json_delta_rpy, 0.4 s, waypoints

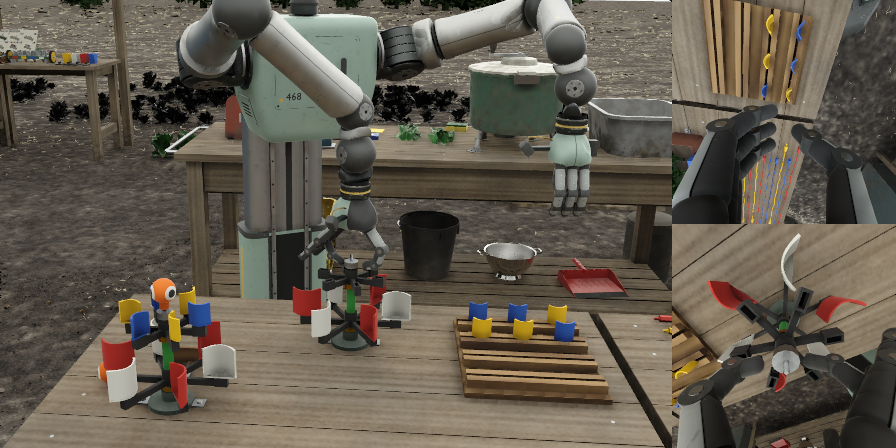R 412 -30 1007, -1 -1 -100, -77 -64 1, 40, tips 0 -30 129, 23 103 129, 0 28 130, -23 99 133. L 558 356 1133, 0 0 -100, -92 39 0, 17, tips 0 18 145, 23 -16 147, 0 -17 147, -23 -16 146. Base. Camera 1661 -600 1550, -87 37 -31, 39 92 1

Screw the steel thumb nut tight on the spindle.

{"right": {"position": {"x": -0.5, "y": -3.1, "z": 0.1}, "rotation": {"roll": 0.5, "pitch": 0.2, "yaw": 52.3}, "thumb": {"thumb_x": 0.0, "thumb_y": 0.0, "thumb_z": -0.2}, "index": {"index_x": 0.0, "index_y": -0.1, "index_z": 0.1}, "middle": {"middle_x": 0.0, "middle_y": 0.5, "middle_z": -0.3}, "ring": {"ring_x": 0.0, "ring_y": 4.4, "ring_z": -4.3}}, "left": {"position": {"x": 0.2, "y": 0.0, "z": 0.0}, "thumb": {"thumb_x": 0.0, "thumb_y": 0.3, "thumb_z": 0.0}, "index": {"index_x": 0.0, "index_y": -0.1, "index_z": 0.0}, "middle": {"middle_x": 0.0, "middle_y": -0.6, "middle_z": -0.7}, "ring": {"ring_x": 0.0, "ring_y": 0.1, "ring_z": -0.1}}, "base": {"forward": -0.1, "left": 0.1, "turn_left": 0.0}}
